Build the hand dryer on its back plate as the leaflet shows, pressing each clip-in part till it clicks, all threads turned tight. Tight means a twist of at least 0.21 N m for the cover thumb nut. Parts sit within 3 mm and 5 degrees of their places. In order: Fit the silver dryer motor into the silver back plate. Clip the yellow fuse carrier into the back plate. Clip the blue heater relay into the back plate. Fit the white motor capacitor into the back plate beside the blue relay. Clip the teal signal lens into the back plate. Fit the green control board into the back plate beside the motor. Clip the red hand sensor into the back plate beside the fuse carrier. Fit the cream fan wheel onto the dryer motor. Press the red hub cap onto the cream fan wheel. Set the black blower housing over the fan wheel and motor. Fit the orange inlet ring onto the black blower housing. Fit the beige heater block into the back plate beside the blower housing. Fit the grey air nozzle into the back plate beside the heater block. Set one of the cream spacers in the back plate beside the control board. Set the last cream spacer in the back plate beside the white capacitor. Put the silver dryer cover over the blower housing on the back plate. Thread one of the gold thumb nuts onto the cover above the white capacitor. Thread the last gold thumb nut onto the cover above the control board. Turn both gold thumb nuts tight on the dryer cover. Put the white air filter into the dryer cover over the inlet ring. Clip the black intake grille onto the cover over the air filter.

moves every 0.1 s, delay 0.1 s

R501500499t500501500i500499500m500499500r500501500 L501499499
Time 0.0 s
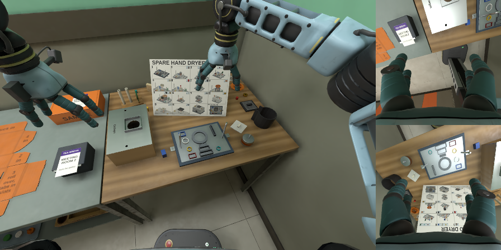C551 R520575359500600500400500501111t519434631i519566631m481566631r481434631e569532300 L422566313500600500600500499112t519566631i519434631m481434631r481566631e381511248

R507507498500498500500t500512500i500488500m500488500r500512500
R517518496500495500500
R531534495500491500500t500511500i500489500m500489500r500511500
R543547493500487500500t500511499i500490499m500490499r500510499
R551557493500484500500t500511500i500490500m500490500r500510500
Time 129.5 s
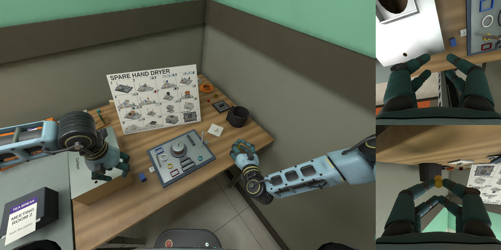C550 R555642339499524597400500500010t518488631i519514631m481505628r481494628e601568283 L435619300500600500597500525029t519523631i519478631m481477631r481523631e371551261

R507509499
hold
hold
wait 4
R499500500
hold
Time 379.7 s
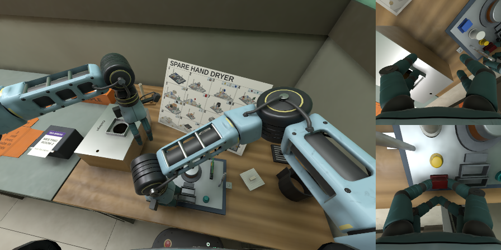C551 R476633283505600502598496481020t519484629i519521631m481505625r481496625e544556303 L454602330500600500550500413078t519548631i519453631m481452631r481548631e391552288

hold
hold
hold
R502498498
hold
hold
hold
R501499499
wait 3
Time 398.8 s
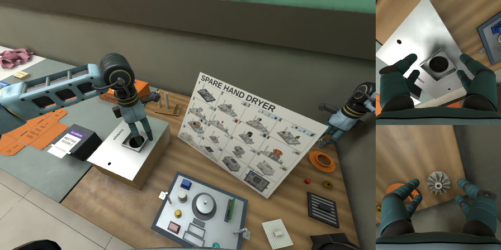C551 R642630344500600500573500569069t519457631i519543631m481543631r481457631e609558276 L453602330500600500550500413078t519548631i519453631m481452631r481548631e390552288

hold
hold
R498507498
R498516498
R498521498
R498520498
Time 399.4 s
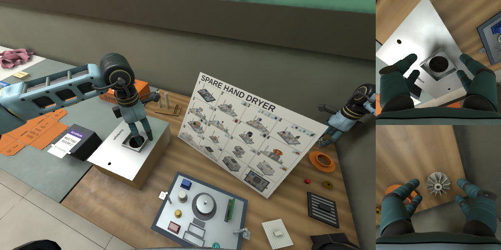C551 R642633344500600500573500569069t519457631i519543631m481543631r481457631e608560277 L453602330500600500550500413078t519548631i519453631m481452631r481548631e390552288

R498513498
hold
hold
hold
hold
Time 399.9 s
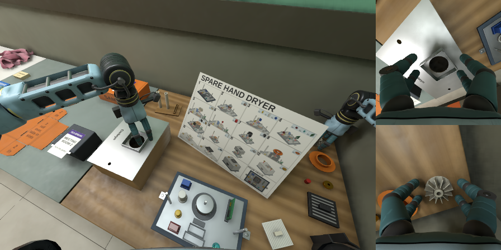C551 R641637344500600500573500569069t519457631i519543631m481543631r481457631e607562278 L453602330500600500550500413078t519548631i519453631m481452631r481548631e390552288

Rt500512500i500488500m500488500r500512500
hold
Rt500512500i500488500m500488500r500512500
Rt500504499i500493499r500507499
Rt500519495i500472492m500472492r500528492
Rt500534485i500452474m500451474r500548474
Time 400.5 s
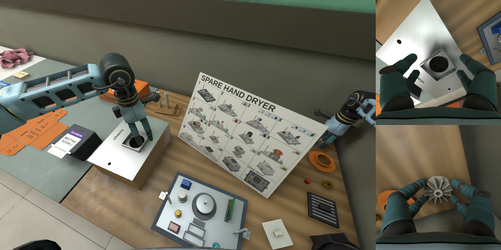C551 R641637344500600500573500569043t519470631i519529631m481531631r481470631e607562278 L453602330500600500550500413078t519548631i519453631m481452631r481548631e390552288

Rt500542477i500446459m500442456r500555458
Rt499537480i500450464m500445460r500553461
Rt498529486i500455470m500449467r500550468
Rt497517493i500461477m500454474r500546474
Rt498507498i500475487m500460481r500541481
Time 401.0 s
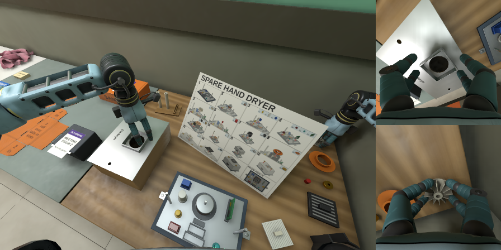C551 R641637344500600500573500569001t520492623i519510625m481529631r481468631e607562278 L454602330500600500550500413078t519548631i519453631m481452631r481548631e390552288

Rt499496503i500495498m500469488r500536487
Rt499490505i500509505m500478493r500529492
Rt499486505i500516507m500486497r500520496
Rt499488504i500515506m500489498r500518497
Rt500488503i500517505m500494499r500511498
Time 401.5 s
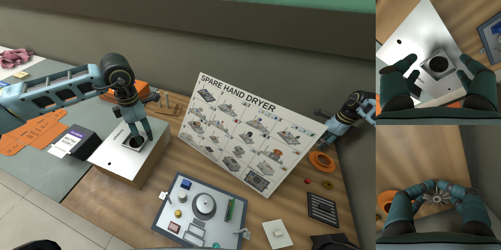C551 R641637344500600500573500569012t519482628i519511626m481530631r481466631e607562278 L453602330500600500550500413078t519548631i519453631m481452631r481548631e390552288

Rt500483503i500522504m500505500r500499500
Rt500479502i500525503m500513500r500491500
Ri500521502m500513500r500489500
Ri500513500m500511500
Rm500505499
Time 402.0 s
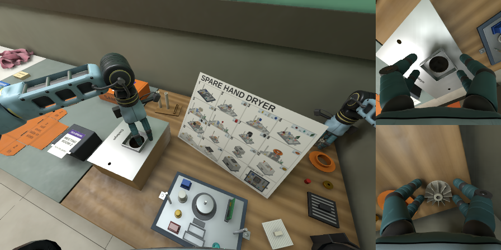C551 R641637344500600500573500569066t518458632i519540632m481542631r481459632e607562278 L453602330500600500550500413078t519548631i519453631m481452631r481548631e390552288

Rt500499499r500499499
hold
hold
Rm500500501
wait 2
R501499497500508500500t500506500i500495500m500495500r500506500
R502499495500516501500m500496500
R503499494500520501500i500495500m500496500
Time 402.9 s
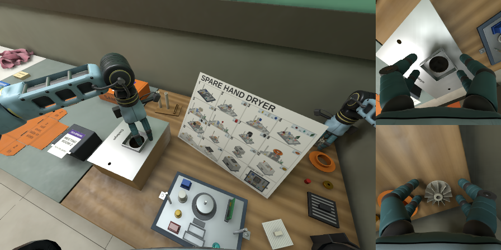C551 R642637343500600500575500566067t518459631i519543631m481543631r481459631e607562278 L453602330500600500550500413078t519548631i519453631m481452631r481548631e390552288

R503498494500519500500t500503500i500495500m500495500r500504500
R502498495500513500500i500496500
Ri500499500m500499500r500501500
Rt500509500i500487499m500488499r500513499
Rt500501500i500499500m500499500r500501500
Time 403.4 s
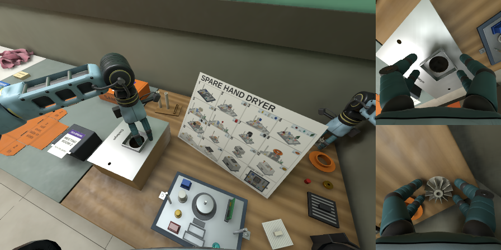C551 R643637342499600500587501550057t518463631i519537631m481538631r481463631e607562277 L453602330500600500550500413078t519548631i519453631m481452631r481548631e390552288

Rm500499500
hold
hold
Ri500501500
R499499498
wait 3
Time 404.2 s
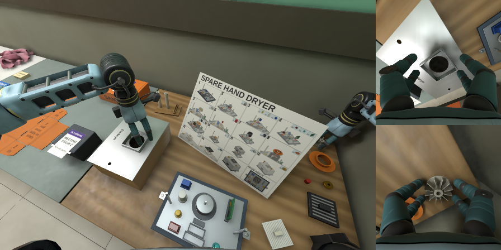C551 R643637342499600500587501550055t518464631i519536631m481535631r481465631e608562277 L453602330500600500550500413078t519548631i519453631m481452631r481548631e390552288

Rt500505500i500495500m500495500r500505500
hold
Rt500505500i500495500m500495500
Rt500505500i500495500m500495500r500505500
Rt500505500i500495500m500495500
Rt500499500i500495500m500500499r500504500
Rt500503500i500495499m500493499r500504500
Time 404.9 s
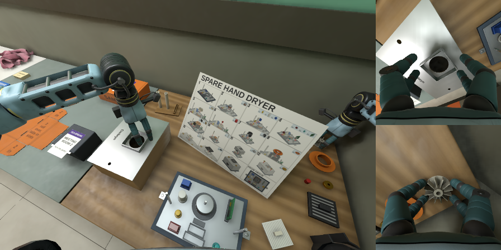C551 R643637342499600500587501550042t518471631i519529631m481531632r481471631e608562277 L453602330500600500550500413078t519548631i519453631m481452631r481548631e390552288

Rt500507498i500490497m500486497r500510498
Rt500512497i500485496m500481495r500516496
hold
Ri500487497
hold
Rm500483496
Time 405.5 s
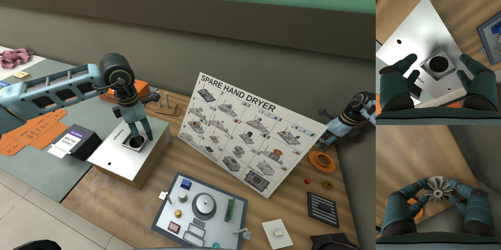C551 R643637342499600500587501550037t519472630i519526631m481529631r481473631e608562277 L453602330500600500550500413078t519548631i519453631m481452631r481548631e390552288

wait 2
R497489500
R493479502500500499500
R482471508
R470467514
R460464518499499499500
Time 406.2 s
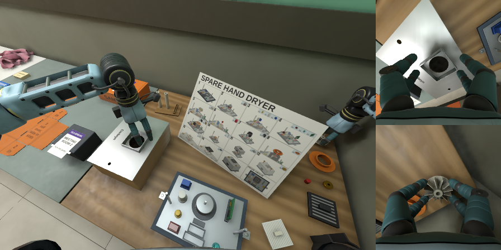C551 R639630344500600500587500550037t519472630i519526631m481529631r481473631e609558275 L453602330500600500550500413078t519548631i519453631m481452631r481548631e389552288

R455462519
R452461517
R451460514
R451459510
R451458507
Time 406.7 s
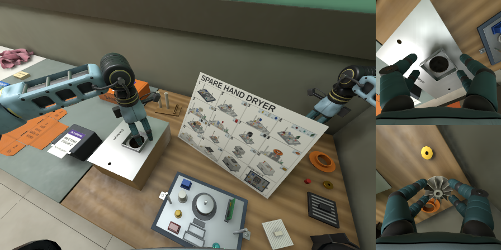C551 R621615351501600499586499550037t519472630i519526631m481529631r481473631e610553275 L454602330500600500550500413078t519548631i519453631m481452631r481548631e390552288

R451458505500499500500
R451458502e496484505
R452457499500499501500
R452457496
R453456493501500502500
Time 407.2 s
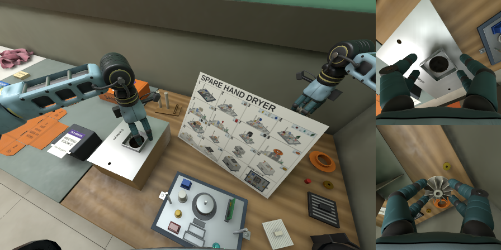C551 R602598352501600500586499551037t519472630i519526631m481529631r481473631e609546276 L454601330500600500550500413078t519548631i519453631m481452631r481548631e390552288

R453456491
R454456488502500502500
R454456486502499502500
R455456483502499502500
R456457481502499502500
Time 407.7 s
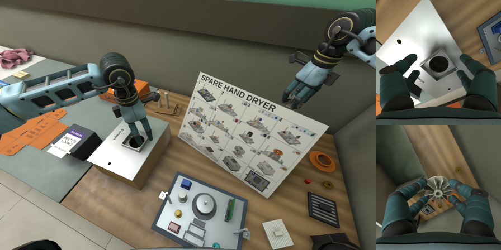C551 R584581348500600503586499552037t519472630i519526631m481529631r481473631e609541276 L454601330500600500550500413078t519548631i519453631m481452631r481548631e390552288

R457458479502500502500
R459459477502500502500
R465464478502500502500
R472470481
R482481487
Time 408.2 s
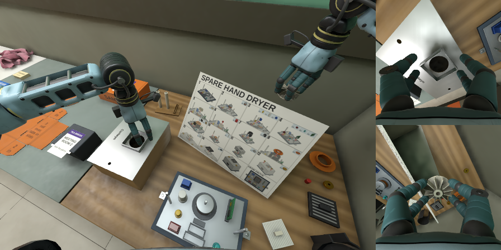C551 R569566341498600506586499552037t519472630i519526631m481529631r481473631e608537276 L454601330500600500550500413078t519548631i519453631m481452631r481548631e390552288

R490490493
hold
hold
hold
hold
Ri501488497m501482495r501515495 B498504496
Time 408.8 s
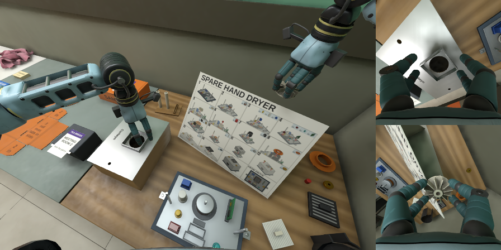C551 R566563339497600506586499552037t519472630i519526631m481529631r481473631e607536276 L454601330500600500550500413078t519548631i519453631m481452631r481548631e390552288

B491514486
Ri501488497m501483496r501515496 B482527473
B475539461
R494495494501500500500 B472545455
B472544456
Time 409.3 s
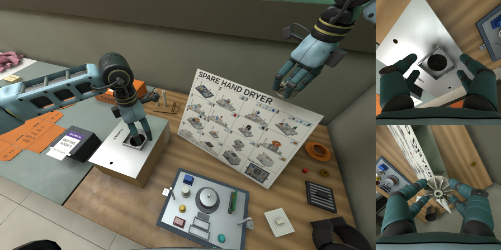C551 R566563338497600506586500552037t519472630i519526631m481529631r481473630e605536272 L453601329499600500550500413078t519548631i519453631m481452631r481548631e387551287

B477536464
B485524476
hold
R505503502
Ri501488497m501483496r501515496e500496499
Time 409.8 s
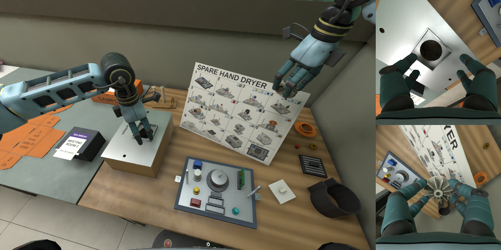C550 R567563340497600506586500552037t519472630i519526631m481529631r481473630e609536277 L454601331500600500550500413078t519548631i519453631m481452631r481548631e392552290

Ri501488497m501483496r501515496
Ri501488497m501483496r501515496
Ri501488497m501483495r501515496
Ri501488497m501483495r501515496
Ri501488497m501483496r501515496
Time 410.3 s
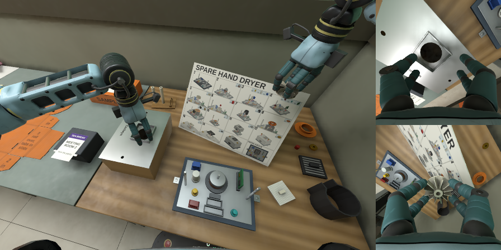C550 R566563339497600506586500552037t519472630i519526631m481529631r481473630e608535276 L454601330500600500550500413078t519548631i519453631m481452631r481548631e390552289

Ri501488497m501483496r501515496
Ri501488497m501483496r501515496
Ri502488497m501483496r501515496
Ri502488497m502483496r502515496
Ri502488497m502483496r502515496
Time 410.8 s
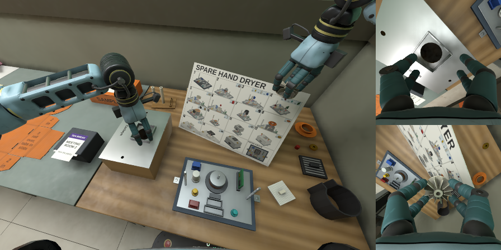C551 R566564339497600506586500552037t519472630i519526631m481529631r481473630e608535275 L454601330500600500550500413078t519548631i519453631m481452631r481548631e390552288

Ri502488497m502483495r502515496
R495506493i502488497m502482495r502515496
R488516485i502488497m502483496r502515496
R480526476499499500500i502488497m502483496r502515496
R473534470i502488497m502483496r502515496
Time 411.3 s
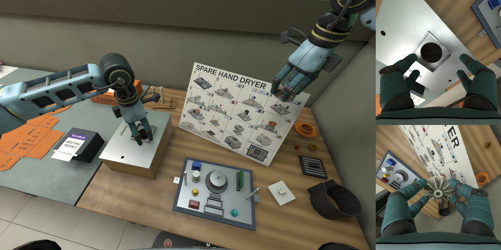C551 R564568336497600506586500552037t519472630i519526631m481529631r481473630e609537274 L454602330500600500550500413078t519548631i519453631m481452631r481548631e390552288

R468537466498499499500i502488497m502483496r502515496
R465539464i502488497m502483496r502515496
R464539464t499507499i502489497m502483496r502515496
R463539464498499500500i502489497m502483496r502516496
R463538464498499500500i502489497m502483496r502516496
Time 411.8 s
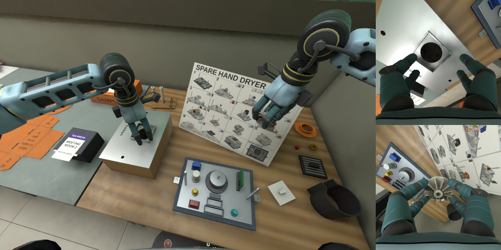C551 R550583323498600504585499553034t519474630i519525630m481529631r481472630e611541273 L454602330500600500550500413078t519548631i519453631m481452631r481548631e390552288

R462538464498499500500i502489497m502483496r502516496
R462538465i502489498m502482496r502516496e490504514
R461537465498500500500i502489498m502482496r502516496e487504518
R461537465i502489498m502482496r502516496e482506522
R461537465498500499500i502489497m502482496r502516496
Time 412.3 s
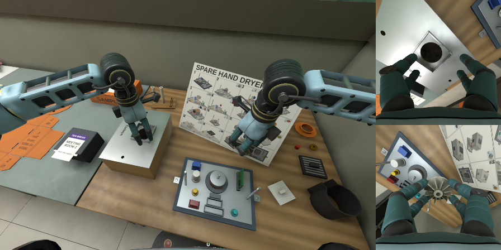C551 R535598309499600502585499553034t519474630i519525631m481529631r481472630e607543279 L454601330500600500550500413078t519548631i519453631m481452631r481548631e390552288

R462536466i502489497m502482496r502516496
R464535467i502489497m502482496r502516496
R471533474499500500500i502489497m502482496r502516496
R481529482i502489497m502482496r502516496
R490521490i502489497m502482496r502516496
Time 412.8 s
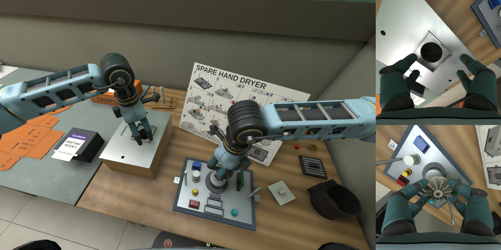C551 R522612298501600501585499553034t519474630i519525631m481529631r481472630e597548289 L454602330500600500550500413078t519548631i519453631m481452631r481548631e390552288

R497512495i502489497m502482495r502516496
Ri502489497m502482495r502516496
Ri502489497m502483495r502516496
Ri502490497m502483496r502516496
Ri502490497m502483496r502516496
Ri502490497m502483496r502516496
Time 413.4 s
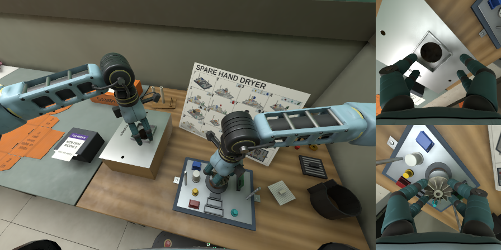C551 R521616297500600500585500553034t519474630i519525631m481529631r481472630e597550290 L454602330500600500550500413078t519548631i519453631m481452631r481548631e390552288

Ri502490497m502483495r502516495
R501500500i502490497m502483495r502516495
Ri502490497m502483495r502516495
Ri502490498m502483496r502516496
Ri503490498m502483496r502516496
Ri503490498m503483496r502516496
Ri503490497m503483496r503516496
Ri503489497m503483496r503516496
R500500500500499500500i503489497m503483496r503516496
R499501501499495501500i503490497m503483496r503516496
R498503502499493501500i503490497m503482496r503516496
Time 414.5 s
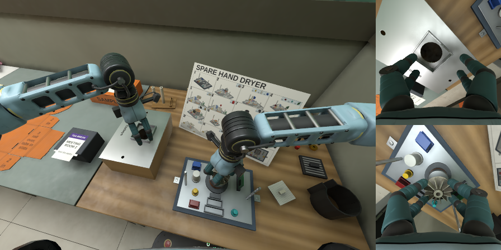C551 R522616297500600500585500553034t519474630i519525631m481529631r481472630e597550290 L454602330500600500550500413078t519548631i519453631m481452631r481548631e390552288

R499503501i503490497m503482496r503516496
R499504500500497501500i503490497m503483496r503516496
R500505499i503490497m503483496r503516496
R500505499i503490497m503482495r503516495
R500504499i503490497m503482495r503516495
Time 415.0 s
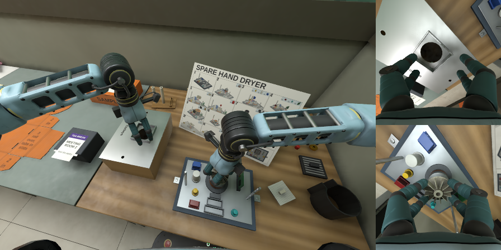C551 R521617298499600499581501558034t519474630i519525631m481529631r481472630e597551290 L454602330500600500550500413078t519548631i519453631m481452631r481548631e390552288

Ri503490498m503483496r503516496
Ri503490498m503483496r503516496
Ri503490497m503483496r503516496
Ri503490497m503483496r503516496
Ri503490497m503483496r503516496
R500504499i503490497m503483496r503516496
R500511499i503490497m503483495r503516496
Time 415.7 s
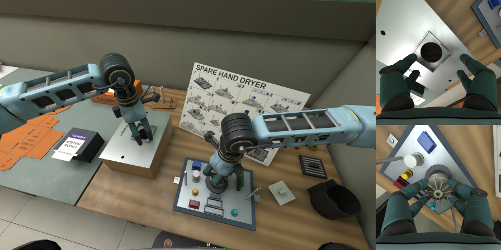C551 R521618298499600499581501558034t519474630i519525631m481529631r481472630e597552290 L454602330500600500550500413078t519548631i519453631m481452631r481548631e390552288

R501515499i503490497m503483495r503516496
R501516499i503490497m503483496r503516496
R501512499i503490498m503483496r503516496
Ri503490498m503483496r503516496
Ri503490498m503483496r503516496
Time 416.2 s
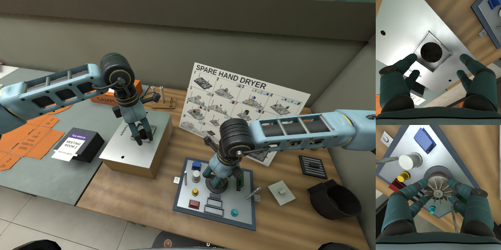C551 R521624298499600499581501558034t519474630i519525631m481529631r481472630e596554290 L454602330500600500550500413078t519548631i519453631m481452631r481548631e390552288

Ri503490497m503483496r503516496
Ri503490497m503483496r503516496
Ri503490497m503483496r503516496
Rt499505499i502493499m502489498r502511498
R500500499t500501500i501499500m501497500r501503500
Rt500498500i500502500m500502500r500499500
Rt500496500i500504500m500504500r500497500
Rt500493500i500509500m500506500r500493500
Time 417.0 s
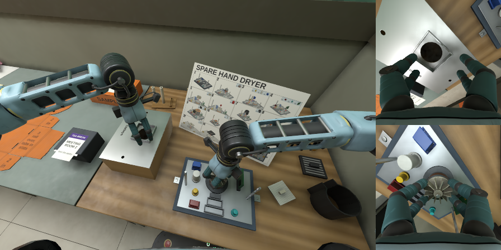C551 R521624298499600500581501558037t519472630i519526631m481531631r481470631e596554290 L454602330500600500550500413078t519548631i519453631m481452631r481548631e390552288

Rt499489500i500513500m500509500r500490500
Ri500510500m500506500r500492500
Rt500496500m500503500r500497500
Ri500502500
hold
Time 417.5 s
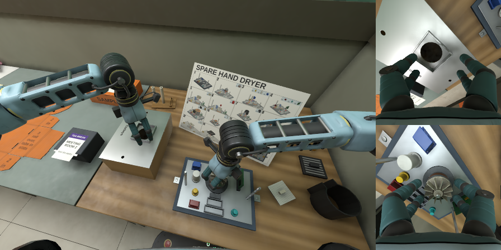C551 R521624298499600499581501558060t519462631i519538631m481538631r481462631e596554290 L454602330500600500550500413078t519548631i519453631m481452631r481548631e390552288

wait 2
R500499499
hold
R500496499
R500489499500500499500
R500481499
R500472499501500499500
R500468499
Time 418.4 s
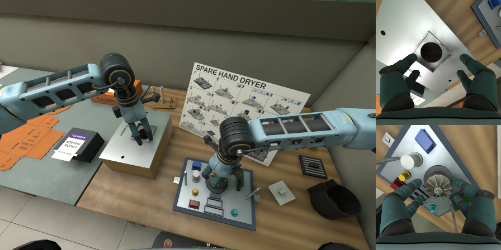C551 R521619298500600500581501558060t519462631i519538631m481538631r481462631e596552290 L454602330500600500550500413078t519548631i519453631m481452631r481548631e390552288

R500470499
R501477498e500487499
R500486499
hold
R500497499
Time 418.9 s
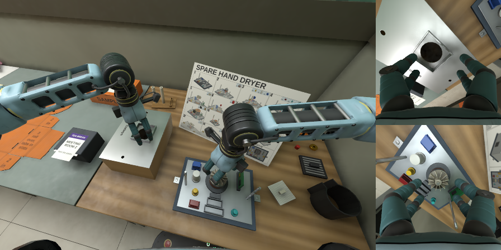C551 R521610298500600500581500558060t519462631i519538631m481538631r481462631e597547290 L454601330500600500550500413078t519548631i519453631m481452631r481548631e390552288

hold
hold
hold
B501504493
B502512478
B505521459
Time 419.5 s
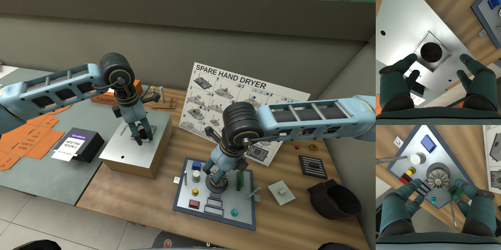C551 R521610298500600500581500558060t519462631i519538631m481538631r481462631e596547289 L453601330500600500550500413078t519548631i519453631m481452631r481548631e389552290

B507528446
B507531442
B506528448
B504520462
B502510481
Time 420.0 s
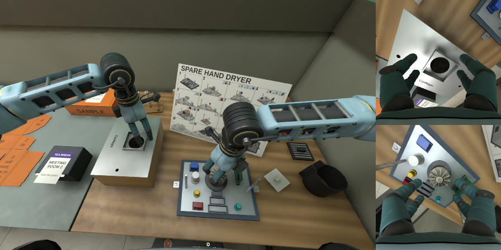C551 R521610298500600500581500558060t519462631i519538631m481538631r481462631e598547289 L454602330500600500550500413078t519548631i519453631m481452631r481548631e391552290

hold
hold
hold
hold
hold
